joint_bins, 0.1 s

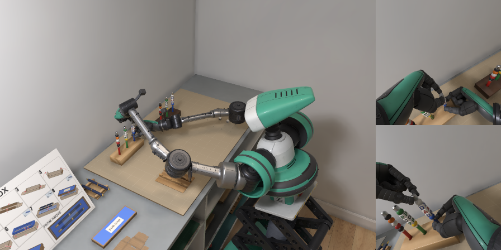R joints 108 -7 -93 50 45 -22 127, 722 264 77, 17 91 -36, 98 -18 1, 0, tips 15 37 124, 16 56 125, 7 45 63, -10 43 56, -22 42 51. L joints 121 42 -76 53 97 -73 20, 722 274 174, 0 -41 -91, -100 0 0, 1, tips 16 -36 124, 16 -57 125, 7 -45 63, -11 -43 56, -22 -41 51. Torso joints 123. Base. Camera -313 1120 1092, 51 -63 -58, -78 -63 1

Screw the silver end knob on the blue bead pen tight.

128 128 128 128 128 128 128 0 128 128 128 128 128 128 128 128 128 128 128 128 128 128 128 128 128 128 128 128 128 128 0 128 131 129 128 125 129 128 128 128 128 128 128 128 128 128 128 128 128 128
